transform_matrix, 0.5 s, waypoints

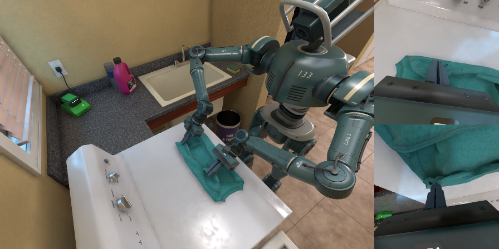R 544 -159 988, 58 -3 -81, 5 100 0, 1. L 540 66 1001, 80 1 -60, 0 -100 -1, 4. Base. Camera 761 367 1686, -29 -64 -71, -87 48 -8
right matrix: -0.810 0.053 0.584 0.544 0.042 0.999 -0.033 -0.159 -0.584 -0.002 -0.811 0.988; gripper: 0.001
left matrix: 0.597 0.004 0.802 0.540 -0.007 -1.000 0.010 0.066 0.802 -0.012 -0.597 1.001; gripper: 0.004
base: 0.000 0.000 0.000

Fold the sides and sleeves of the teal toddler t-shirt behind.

right matrix: -0.737 0.054 0.673 0.519 0.038 0.999 -0.039 -0.159 -0.674 -0.003 -0.738 0.976; gripper: 0.003
left matrix: 0.517 0.001 0.856 0.505 -0.011 -1.000 0.008 0.067 0.856 -0.014 -0.517 0.988; gripper: 0.000
